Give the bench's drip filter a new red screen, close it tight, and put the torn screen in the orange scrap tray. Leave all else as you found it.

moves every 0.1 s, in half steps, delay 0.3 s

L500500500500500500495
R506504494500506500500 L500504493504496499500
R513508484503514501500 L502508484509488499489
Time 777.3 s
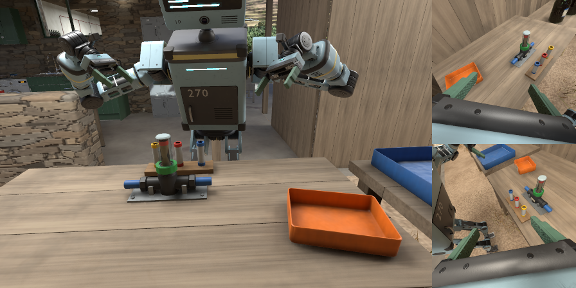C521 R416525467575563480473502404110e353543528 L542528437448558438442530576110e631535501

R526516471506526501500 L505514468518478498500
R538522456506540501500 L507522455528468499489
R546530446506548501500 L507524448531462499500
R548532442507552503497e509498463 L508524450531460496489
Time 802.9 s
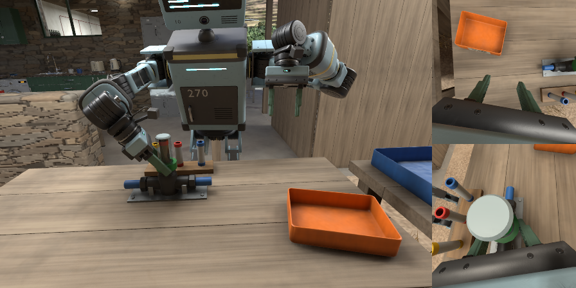C521 R464577400555582519532501405058e412529464 L546541409491592462403500524058e608528467

hold
R497504499502508499500
R497506499502530499500
R500506500500550500500
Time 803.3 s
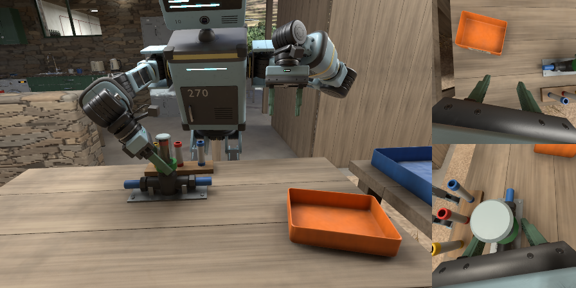C521 R464575400555581519532500405071e413528464 L547541410491592462403500524058e608528467

R498502501500566500500
R499500498500574500500
R499500498502572499500
R503500501501568497500
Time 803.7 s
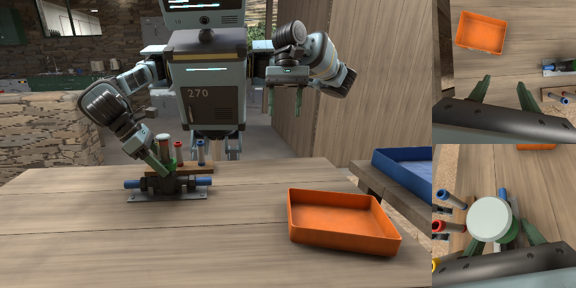C521 R464576400558581495492500400071e397533469 L546541410491592462403500524058e608528467

R502500499502566499500
R499500498502566499500e480496510
R499500498502566499500
R500500500502566499500
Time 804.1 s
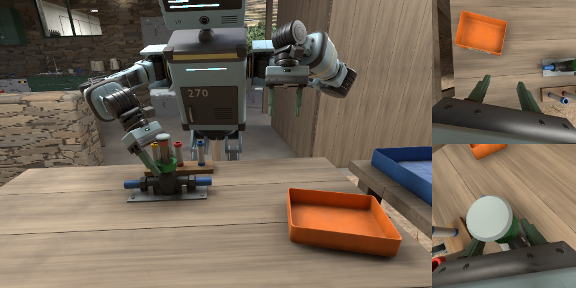C521 R464576399548581467443500418071e386532475 L547541410491592462403500524058e608528467

R499500498500570500500
R499502498501576502500
R499500498503582501500
R496500498502590499500
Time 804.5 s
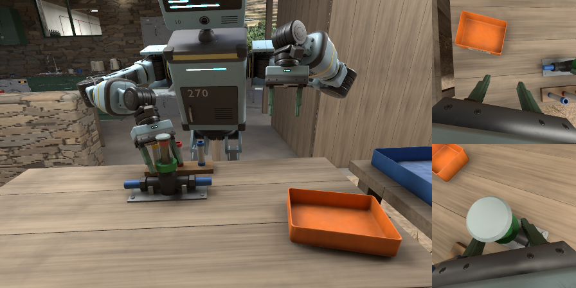C521 R464576399529581449413500450071e386532475 L547541410491592462403500524058e608528467

R496500498500594500500
R497500499500596500500
R498502501500598500500e605498470
R499504503503596501500e607468471
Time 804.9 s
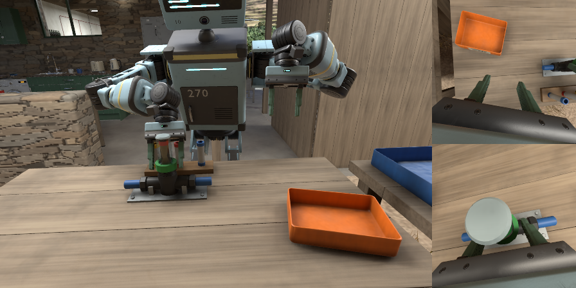C521 R463576399487581443403500522071e400534469 L547541410491592462403500524058e608528467

R499500503503594501500e606454476
R499498503500586500500e601468487
R499498503500578500500e597474494
R499500503500566500500
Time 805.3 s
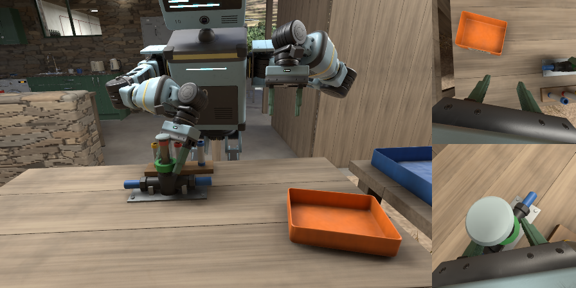C521 R463576399456581462435500576071e422529462 L547541410491592462403500524058e608528467

R500500500500556500473
R500500500500536500500
R500500500500514500500
hold
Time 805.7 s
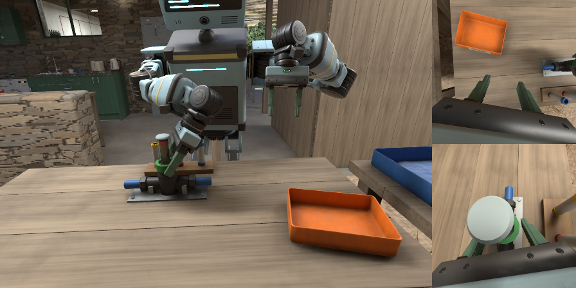C521 R463576399442581489481500598063e442525462 L547541410491592462403500524058e608528467

hold
R499500498500484500500
R499498498500460500500
R499498498500442500500
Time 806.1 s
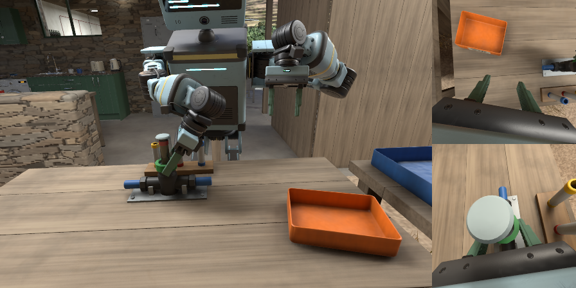C521 R463576400442581492486500599058e446525463 L547541410491592462403500524058e608528467

R499498496500430500500
R499498496497422499500
R499498496497414499500
R499498496497408499500
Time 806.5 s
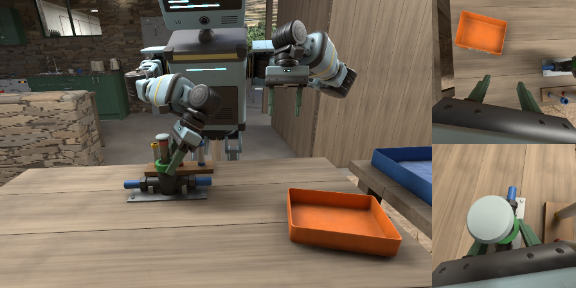C521 R463576399451581468444500583058e429525461 L547541410491592462403500524058e608528467

R501496497499404498500
R501496497499402498500
R501496497499404498500e403488535
R502496499499406498500
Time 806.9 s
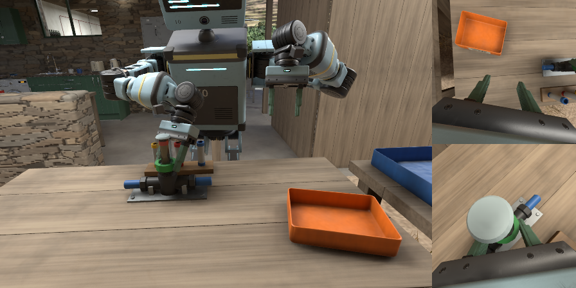C521 R463576399484581444404499527058e406523465 L547541410491592462403500524058e608528467

R502494499498418497500e436482530
R502494499498428497500
R502494499498434497500
R502492499498436497500
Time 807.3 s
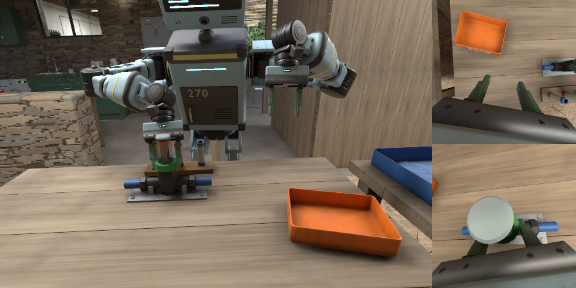C521 R463576399521582446407499462058e389521471 L547541410491592462403500524058e608529467

R502492499498438497500
R502492499498440497500
R502492499498440497500
R502490499498438497500
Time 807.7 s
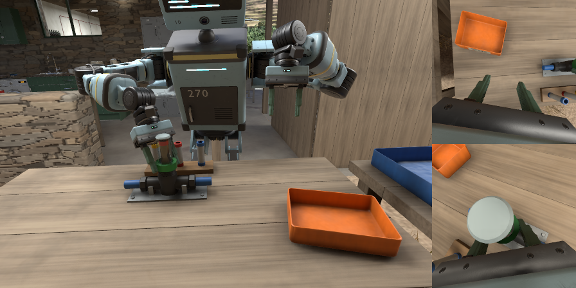C521 R464576399541582460431499427058e385521474 L547541410491592462403500524058e608529467

R502490499498438497500e535542487
R502490499498432497500e556554480
R500490500498424497500e577530469
R500490500498428497500e587498462
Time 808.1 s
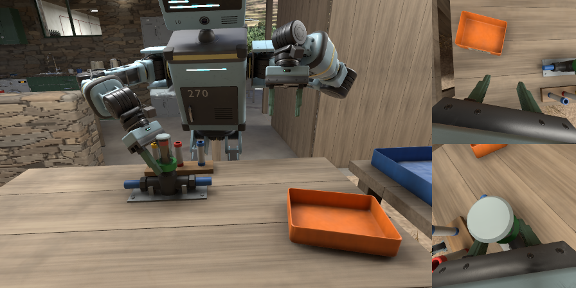C521 R464576400555582484472500404058e389528472 L547541410491592462403500524058e608528467

R500492500499438498500
R500490500499456498500
R499490498499480498500
hold
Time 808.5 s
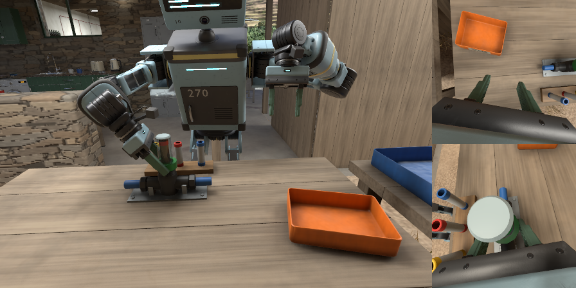C521 R464576400556582514524501403058e407530465 L547541409491592462403500524058e608528467

hold
hold
R499490498499500498512
hold
hold
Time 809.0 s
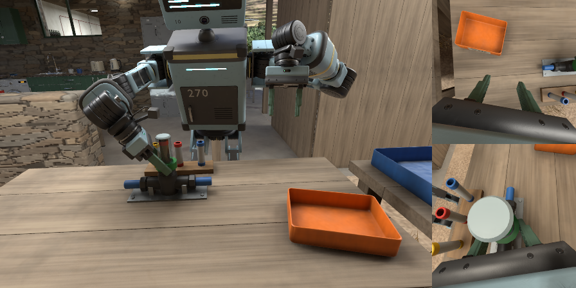C521 R464576400555581519532501405058e412529464 L547541410491592462403500524058e608528467

hold
R500506500500512500500
R500506500500536500500
R498506501502558499500
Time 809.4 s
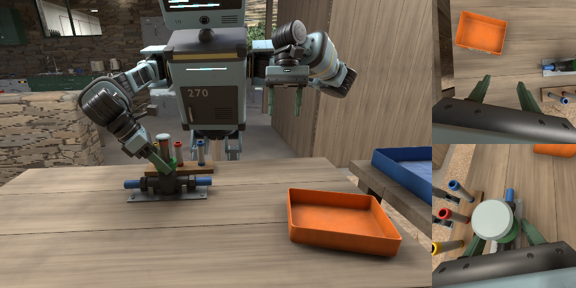C521 R464575400555581519532500405070e412528464 L547541410491592462403500524058e608528467

R500502500502570499500
R500500500502576499500
R502498499502574499500
R502498499502568499500
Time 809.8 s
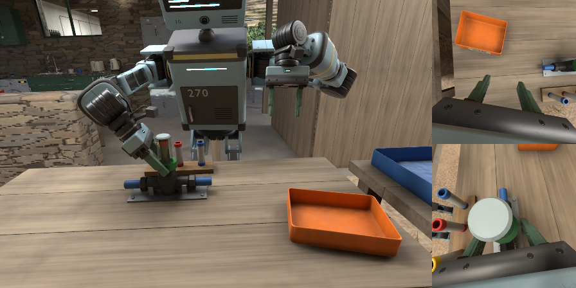C521 R464576400558581501501500400070e396532470 L546541410491592462403500524058e608528467

R502498499502566499500e472496516
R500500500502566499500
R499502498500566500500
R498500497500568500500e509504496
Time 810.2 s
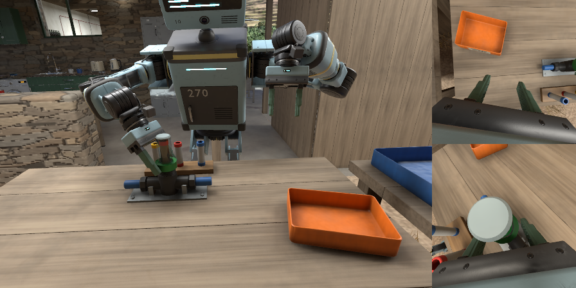C521 R464576399548581467444500417070e386532475 L547541410491592462403500524058e608528467

R499500498502572499500
R499500498502576499500
R497502499501584502500
R497502499501592502500
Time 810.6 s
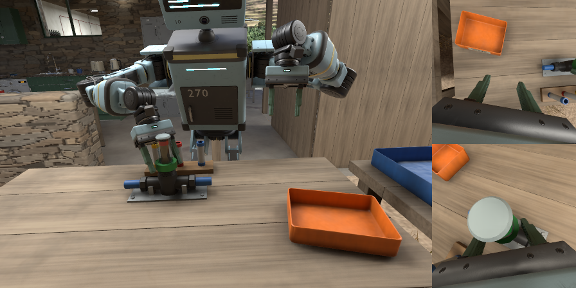C521 R464576399530581449414500449070e387532475 L547541410491592462403500524058e608528467

R497500499500596500500
R497500499500596500500
R498502501502598499500e603480468
R499502503503596501500e605450470
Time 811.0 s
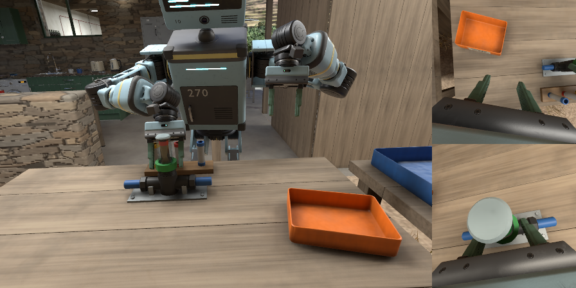C521 R463576399493581442401500512070e402534468 L547541410491592462403500524058e608528467

R498498501501590502500e603452478
R498498501500584500500e599466490
R499498503500574500500
R501498502500562500500
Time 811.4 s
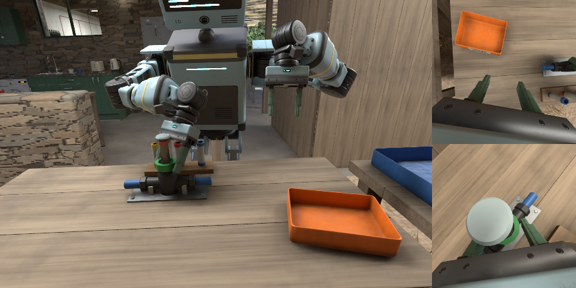C521 R463576399453581465440500580070e424528462 L547541410491592462403500524058e608528467

R501502502500550500474
R500500500500528500500
hold
hold
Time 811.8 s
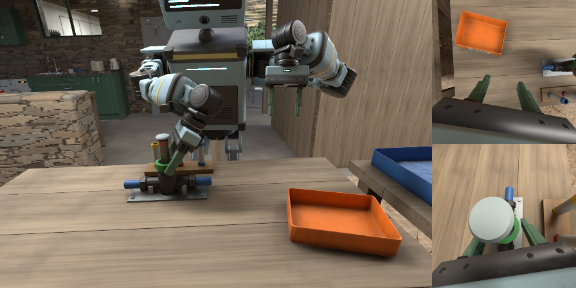C521 R463576400442581491484500599063e444525463 L547541410491592462403500524058e608528467

R499500498500494500500
R498498497500474500500
R498498497500452500500
R498498497500436500500
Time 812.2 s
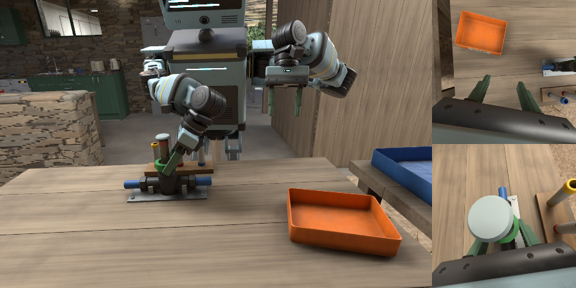C521 R463576400442581493488500599058e445525463 L547541410491592462403500524058e608528467

R498498497500426500500
R497498495499418498500
R498496494497410499500
R499496496497406499500
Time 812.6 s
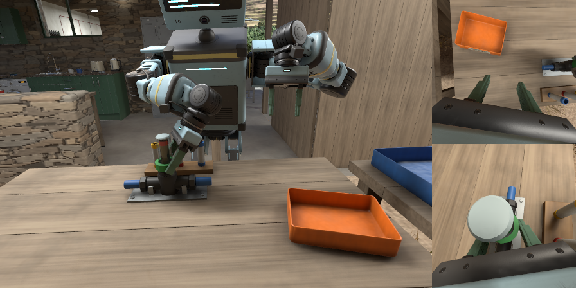C521 R463576400451581468445500584058e427525462 L547541410491592462403500524058e608528467

R499496496497404499500
R499496496497404499500e398486531
R501496497497404499500
R502494496499410498500e425488535
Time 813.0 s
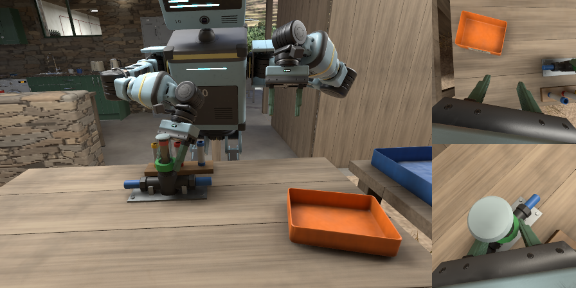C521 R463576399478581446407499538058e404524465 L547541410491592462403500524058e608528467

R502494496498422497500e445480526
R503492498496430498500
R503492498498434497500
R503492498498436497500
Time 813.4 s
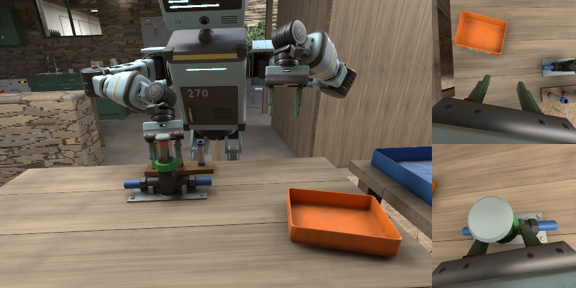C521 R463576399517582445405499469058e389520472 L546541410491592462403500524058e608528467

R503492498498440497500
R503490498498442497500
R503490498498440497500
R503490498498438497500e527534490
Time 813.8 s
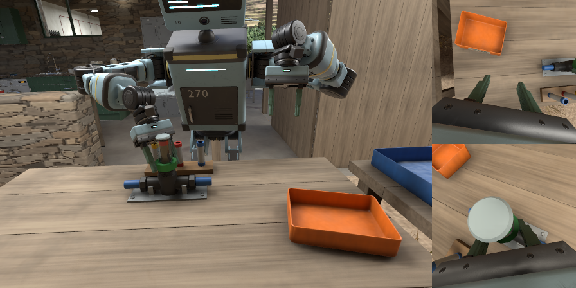C521 R463576399541582460431500428058e385521474 L546541410491592462403500524058e608529467

R503488498498436497500e543550486
R502488499498428497500e566546476
R502490499498424497500e584516467
R501504504499432498500
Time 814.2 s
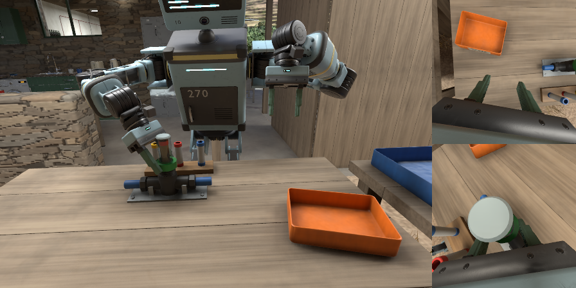C521 R464576400555582483471500404058e391529472 L547541410491592462403500524058e608528467

R501502502500442500500
R500500500498464501500
R501500502
hold
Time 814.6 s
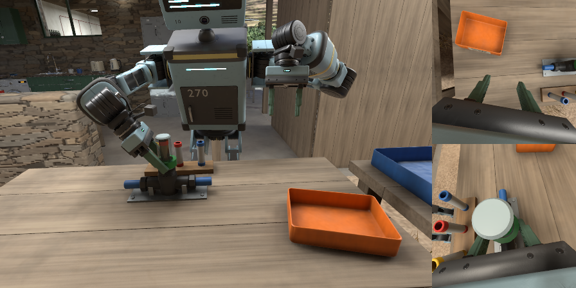C521 R464575400558581513523500403058e409529465 L547541410491592462403500524058e608528467

R498500501
hold
R500504500
R500506500500500500513
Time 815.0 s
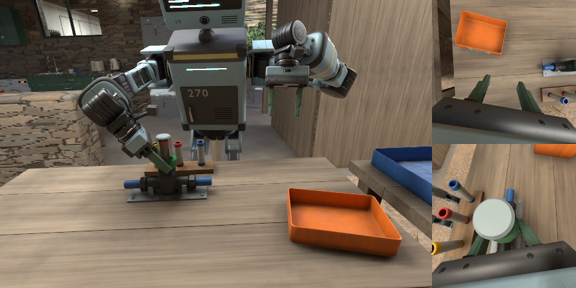C521 R464575400556581519533499406058e412529464 L546541410491592462403500524058e608528467

R500506500
hold
hold
R500498500500502500500
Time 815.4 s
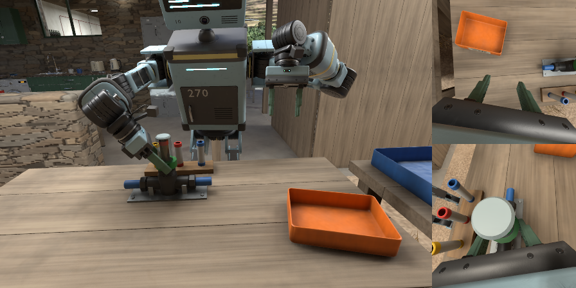C521 R464576400555581519533499406071e412529464 L547541410491592462403500524058e608528467

R500496500500510500500
R500492500500520500500
R499486498501536502500
R501480497501554502497
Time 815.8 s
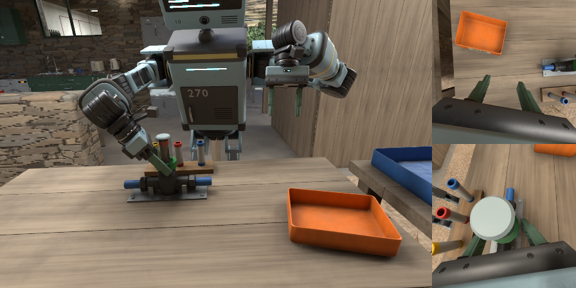C521 R464576400556581518532500405071e410529465 L547541410491592462403500524058e608528467

R502480499502562503500
R503480501502564503500
R503478498502566506500
R502480496503566505500
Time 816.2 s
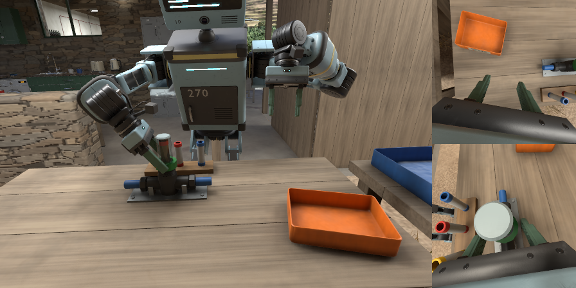C521 R464572400557582500500500400068e396530470 L547541410491592462403500524058e608528467

R502480496506566506500
R502482496506564506497
R501482494506564506500
R499484496509560506500
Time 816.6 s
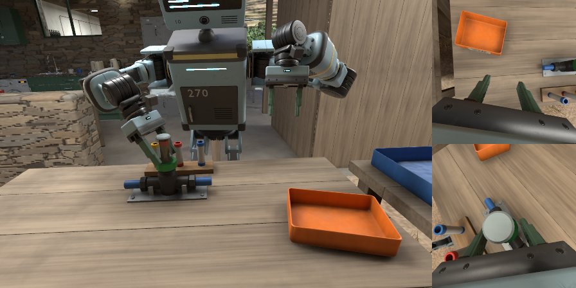C521 R464568399547584474452500412068e389525472 L547541410491592462403500524058e608528467

R499488496508548505500
R501492497504532502460
R499496498501516502460
R499498498501504502460
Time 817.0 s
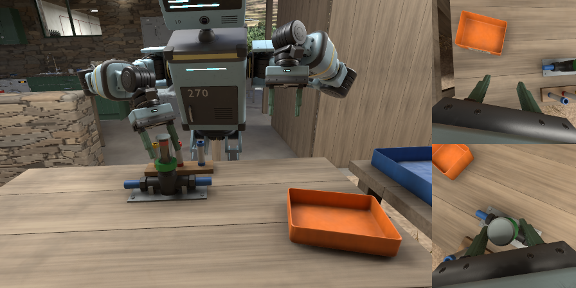C521 R465564398528588461418500442065e392520470 L547541410491592462403500524058e608528467

R500500500500500500490
R500500500500500500490
R500500500500500500490
hold
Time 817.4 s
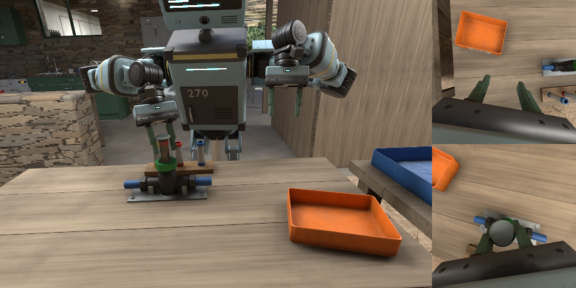C521 R464563397522588459413500452039e393519470 L547541410491592462403500524058e608528467

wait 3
R500494500
R500488500
R500486500
R500488500
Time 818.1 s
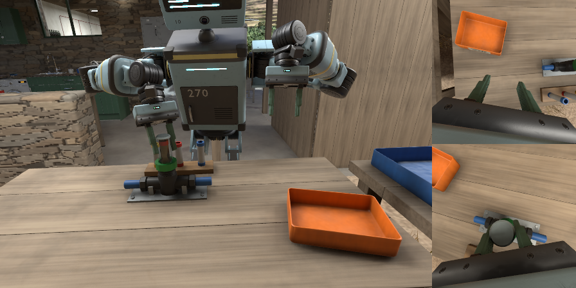C521 R464563397522588459413500452039e393519470 L547541410491592462403500524058e608528467

R500490500
R500492500
R500490500
R500486500
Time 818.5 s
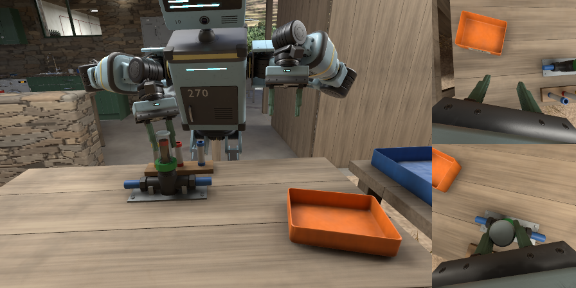C521 R464561397522589459412500452039e393518470 L547541410491592462403500524058e608528467

R499482503
R499476503 L497502499
R500456500 L487502499500502500500
R500438500 L475502498500504500500
R500426500 L450502497500508500500
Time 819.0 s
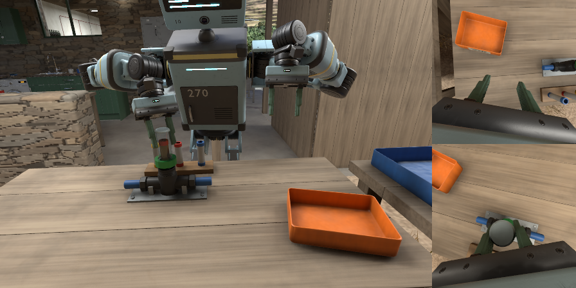C521 R464556398522588459412500452039e393516470 L546541410491592462403500524058e608528467

R495428503 L427504495500514500500
R472438509502506499500 L409506492498516501500
R448456515500512500500 L401506491498516501500
R424480523500518500500e444488532 L396506491498518501500
